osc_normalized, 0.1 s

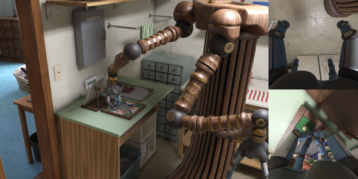R 559 -393 38, 0 0 -100, -73 -68 0, 14, tips 0 -17 179, 15 0 179, 0 16 179, -18 0 179. L 80 623 136, 0 0 -100, 0 -100 0, 195, tips 0 110 179, 110 0 179, 0 -110 179, -110 0 179. Base. Camera 823 1430 959, -21 -89 -39, -97 23 1

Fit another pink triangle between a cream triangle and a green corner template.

[0.000, -0.002, 0.005, 0.000, 0.000, 0.000, 0.70, 0.000, -0.021, 0.001, 0.022, 0.000, 0.000, 0.000, 0.020, 0.002, -0.020, 0.000, 0.002, 0.000, 0.000, 0.000, 0.000, 0.000, 0.000, -1.00, 0.000, 0.000, 0.000, 0.000, 0.000, 0.000, 0.000, 0.000, 0.000, 0.000, 0.000, 0.000, 0.000, 0.000, 0.000]
